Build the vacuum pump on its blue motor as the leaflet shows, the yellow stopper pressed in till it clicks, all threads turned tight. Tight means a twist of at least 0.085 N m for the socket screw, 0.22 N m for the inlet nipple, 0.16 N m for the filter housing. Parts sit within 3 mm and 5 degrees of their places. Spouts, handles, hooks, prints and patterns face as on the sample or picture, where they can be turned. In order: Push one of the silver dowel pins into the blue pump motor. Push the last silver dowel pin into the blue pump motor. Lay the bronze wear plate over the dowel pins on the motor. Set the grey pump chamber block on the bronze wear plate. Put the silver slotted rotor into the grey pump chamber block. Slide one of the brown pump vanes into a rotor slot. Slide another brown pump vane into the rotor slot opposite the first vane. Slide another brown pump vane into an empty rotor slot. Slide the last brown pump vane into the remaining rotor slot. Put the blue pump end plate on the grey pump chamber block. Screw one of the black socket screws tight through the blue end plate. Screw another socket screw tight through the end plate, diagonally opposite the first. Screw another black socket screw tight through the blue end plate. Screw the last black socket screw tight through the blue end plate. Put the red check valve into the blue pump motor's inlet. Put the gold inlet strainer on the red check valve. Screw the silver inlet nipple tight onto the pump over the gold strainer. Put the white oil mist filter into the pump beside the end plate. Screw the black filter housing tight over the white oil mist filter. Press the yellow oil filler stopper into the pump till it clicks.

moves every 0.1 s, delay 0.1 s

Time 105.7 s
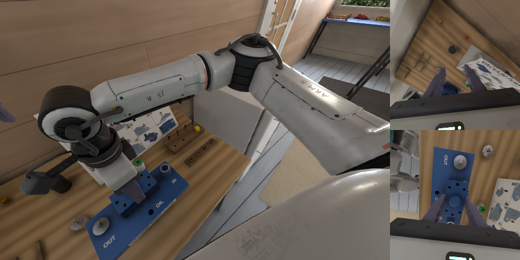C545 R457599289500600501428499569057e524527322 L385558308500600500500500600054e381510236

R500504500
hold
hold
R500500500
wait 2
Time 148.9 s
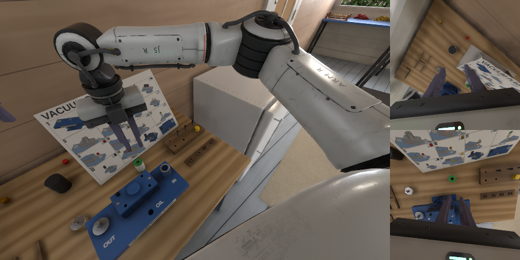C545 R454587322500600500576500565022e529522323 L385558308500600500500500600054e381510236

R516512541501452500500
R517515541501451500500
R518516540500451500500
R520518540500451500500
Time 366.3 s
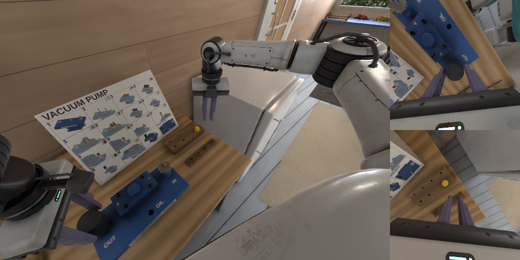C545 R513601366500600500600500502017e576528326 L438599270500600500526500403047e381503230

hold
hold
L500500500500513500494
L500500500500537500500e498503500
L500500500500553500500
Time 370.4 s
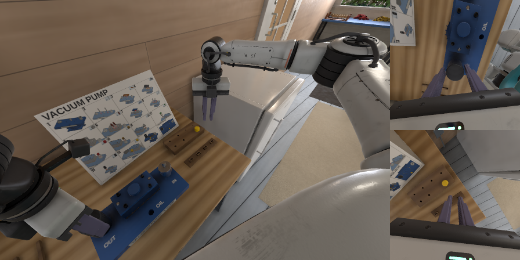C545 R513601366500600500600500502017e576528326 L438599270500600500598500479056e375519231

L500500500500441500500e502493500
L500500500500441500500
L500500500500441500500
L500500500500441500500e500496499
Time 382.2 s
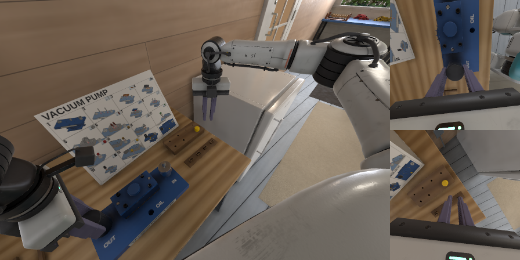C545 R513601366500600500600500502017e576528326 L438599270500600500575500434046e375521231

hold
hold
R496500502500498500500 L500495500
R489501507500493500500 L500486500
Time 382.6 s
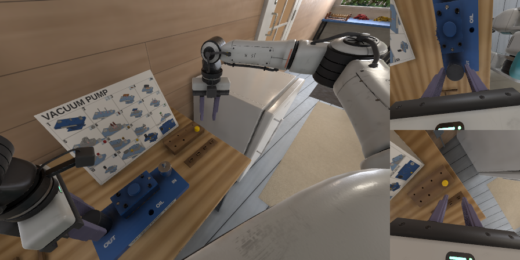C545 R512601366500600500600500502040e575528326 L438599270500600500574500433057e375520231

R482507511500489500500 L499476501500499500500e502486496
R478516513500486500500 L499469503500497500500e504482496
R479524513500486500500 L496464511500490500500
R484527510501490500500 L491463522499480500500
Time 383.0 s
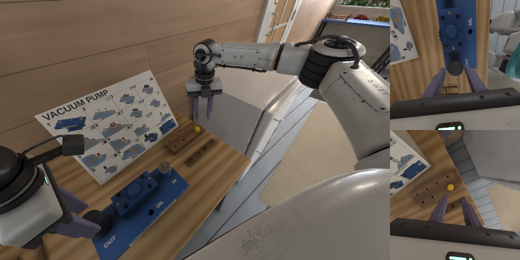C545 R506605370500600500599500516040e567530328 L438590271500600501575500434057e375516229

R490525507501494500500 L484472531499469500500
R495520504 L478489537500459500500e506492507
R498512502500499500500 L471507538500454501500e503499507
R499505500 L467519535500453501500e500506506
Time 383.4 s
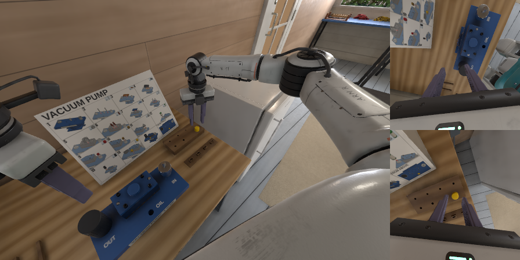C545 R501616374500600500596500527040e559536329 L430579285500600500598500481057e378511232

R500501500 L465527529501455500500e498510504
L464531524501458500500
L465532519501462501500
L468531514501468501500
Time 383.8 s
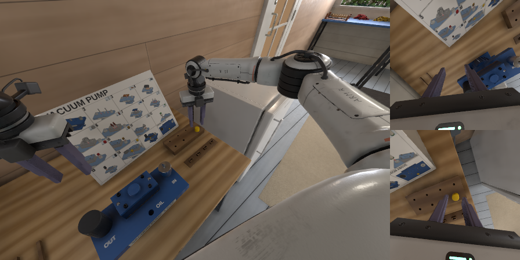C545 R501617374500600500596500527040e559537329 L415591298501600500589500546057e377516233

L475526508500476500500
L482520504500484500500
L490512502501492501500
L496505501501497501500
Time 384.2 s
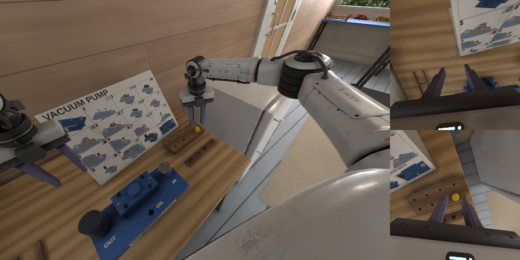C545 R501617374500600500596500527040e560537329 L405601301500600499570500572057e376521233

hold
hold
R501507499
R502513499
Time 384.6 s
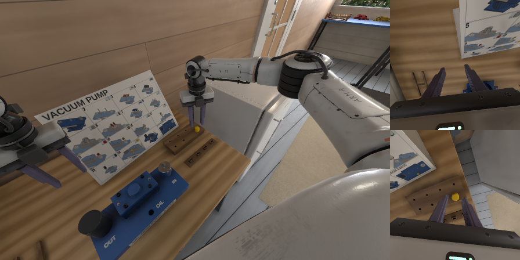C545 R501617374500600500596500527040e559537329 L405602301500600500569500573057e376521233

R502516499
R501514500
R500512500
R500510500
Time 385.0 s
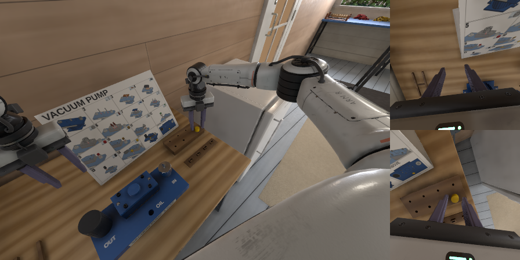C545 R501623373500600499596500527040e559540329 L405602301500600500569500572057e376521233

R500506500
R500502500
hold
hold
R500500500501500501460
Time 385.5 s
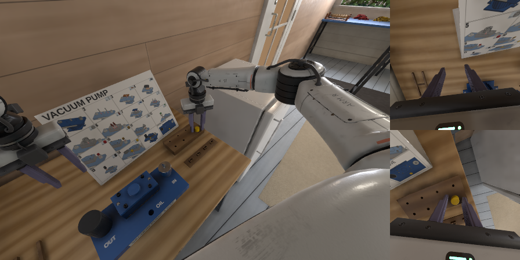C545 R501626373500600500596500527040e559541329 L405602301500600500569500572057e376521233

hold
R500499500500500500500
R500500500
R500500500
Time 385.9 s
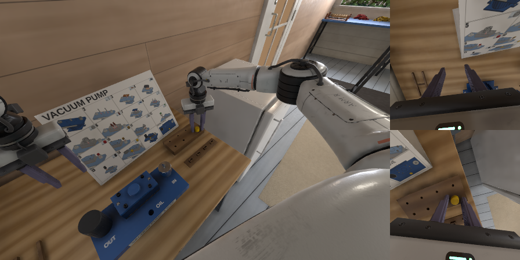C545 R501625373500600500596500527022e560541329 L405602301500600500569500572057e376521233

hold
R500495500
R500486499
R501479493
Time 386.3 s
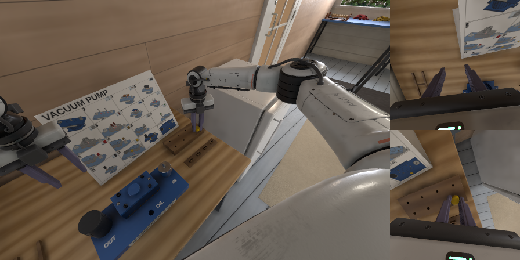C545 R501624373500600500596500527022e560540329 L405602301500600500569500572057e376521233

R504477483
R505477471
R505478460
R503481454
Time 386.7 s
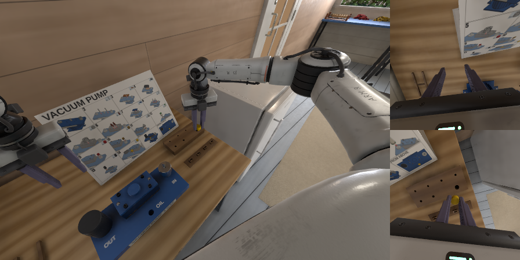C545 R503613361500600501596500527022e570534328 L405602301500600500569500572057e376521233

R501484451
R498487450e513489496
R495489450
R492490449
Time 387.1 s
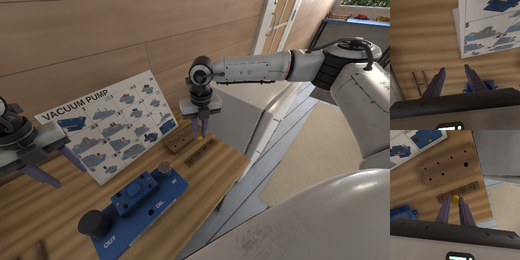C545 R503607343500600501596500527022e575530326 L405602301500600500569500572057e376521233

R490491449
R487492450
R484494451
R481495452
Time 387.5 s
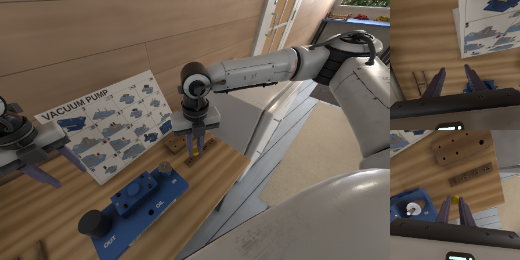C545 R497603319500600501596500527022e571527327 L405601301500600500569500572057e376521233

R478495453e468492504
R476496454e464491503
R474497456
R472498457
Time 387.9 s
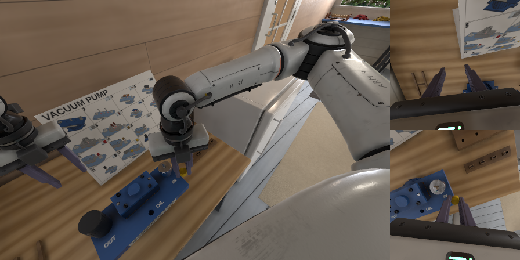C545 R488601301500600501596500527022e559524328 L405602301500600500569500572057e376521233

R469500459
R468502463
R470503469
R476504477
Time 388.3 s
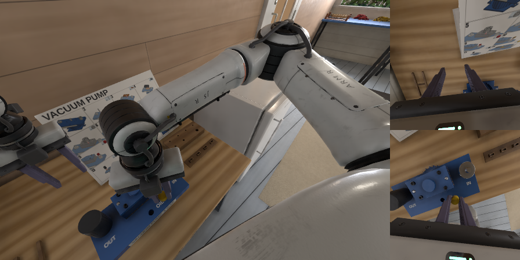C545 R473602283501600500596499527022e534523325 L405602301500600500569500572057e376521233

R483506485
R490506492
R496503497
hold
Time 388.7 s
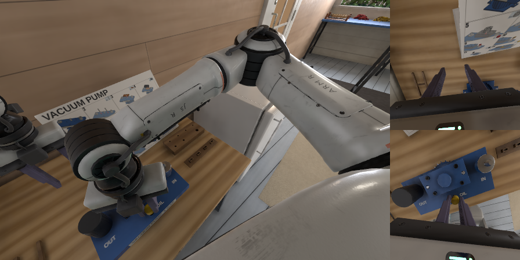C545 R468604278500600500596500527022e527525323 L405602301500600500569500572057e376521233

hold
R500501500
R500503500
R500505500
R500505500
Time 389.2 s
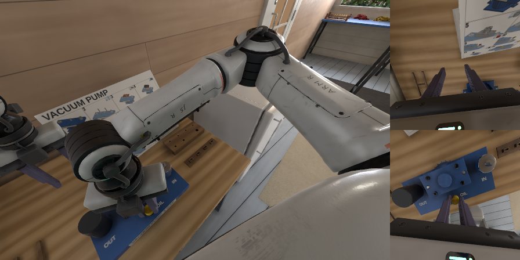C545 R468605278500600500596500527022e527525323 L405602301500600500569500572057e376521233

R500505500
R500504500
R500504500
R500505500
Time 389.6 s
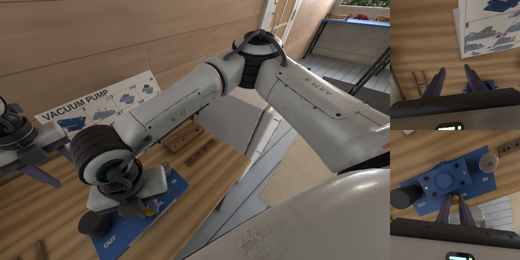C545 R468607278500600500596500527022e527526323 L405602301500600500569500572057e376521233

R500505500
R500504500
R500503500
R500503500
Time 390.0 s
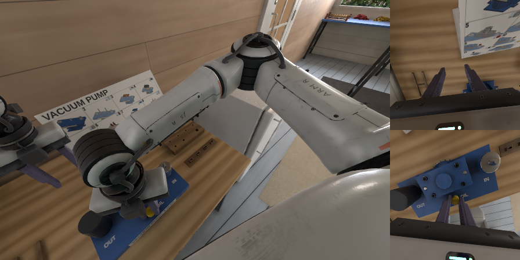C545 R468608278500600500596500527022e526527323 L405602301500600500569500572057e376521233

hold
R500500500
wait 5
R500503500
R501506500
R501509500
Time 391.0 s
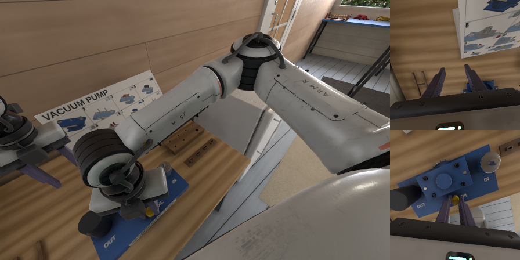C545 R468608278500600500596500527022e526527323 L405602301500600500569500572057e376521233

R502512501
R502514501
R503517501
hold
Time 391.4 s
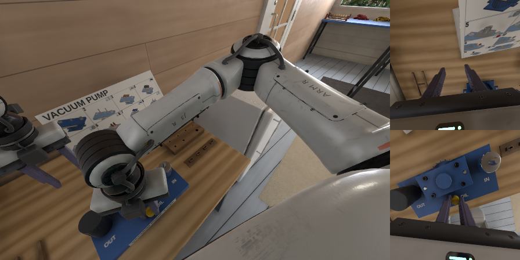C545 R468609279499600500596501527022e526528324 L405602301500600500569500572057e375521234

hold
R502510501
R501505500
R501501500
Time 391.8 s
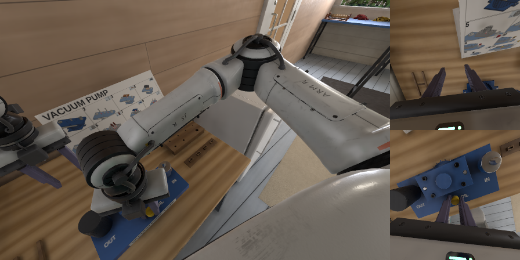C545 R468609278499600500596501527022e527528324 L405602301500600500569500572057e376521233

R500497500
hold
hold
R500500500500500500500
hold
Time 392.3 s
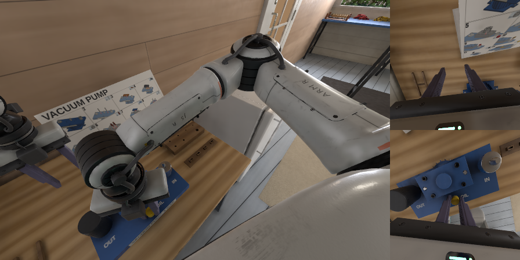C545 R468609278499600500596500527022e527528323 L405601301500600500569500572057e376520233

hold
hold
R500500500500500500512
hold
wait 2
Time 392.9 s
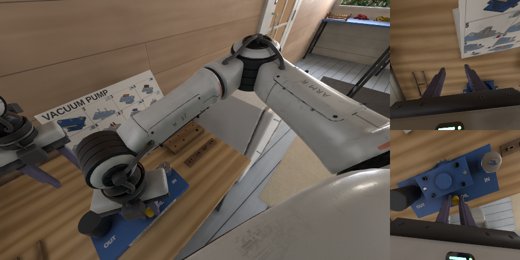C545 R468609278499600500596501527034e527528323 L405602301500600500569500572057e376521233

R500499500
R501491500
R502481501
R506472504
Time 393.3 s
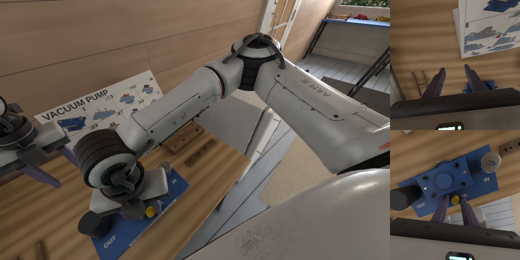C545 R468606278499600500596501527034e528526323 L405602301500600500569500572057e376521233

R512468508
R519467513
R525468518
R530472521
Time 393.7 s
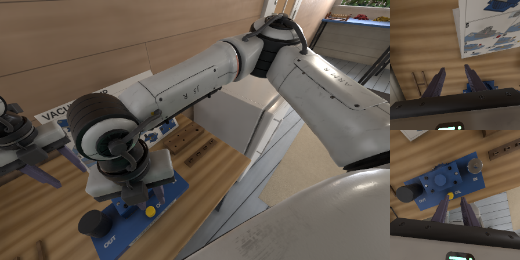C545 R474592283499600500596501528034e539519325 L405602301500600500569500572057e376521233

R532477522
R531482521
R527486518
R520491514
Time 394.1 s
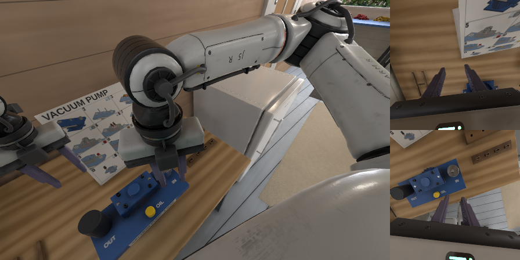C545 R486584291499600500596501527034e553517327 L405602301500600500569500572057e376521233

R514495510
R508498505500500499500
R503499502
hold
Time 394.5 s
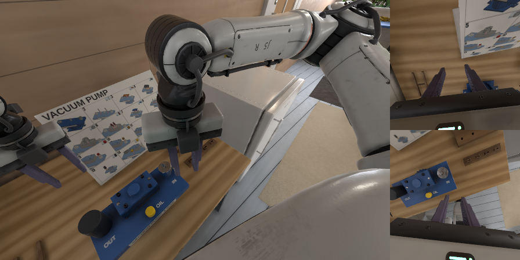C545 R493581295499600500596501528034e562517326 L405602301500600500569500572057e376521233

hold
hold
hold
hold
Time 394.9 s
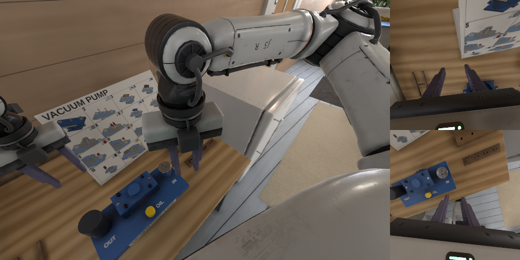C545 R493581295500600500596500528034e562517326 L405602301500600500569500572057e376521233

hold
hold
hold
hold
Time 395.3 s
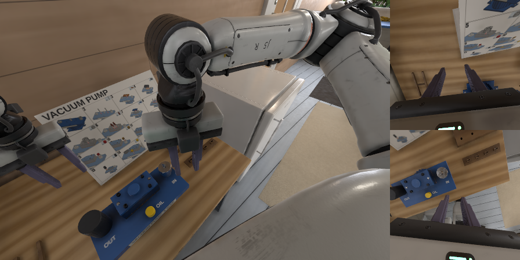C545 R493581295500600500596500528034e562517326 L405602301500600500569500572057e376521233

done
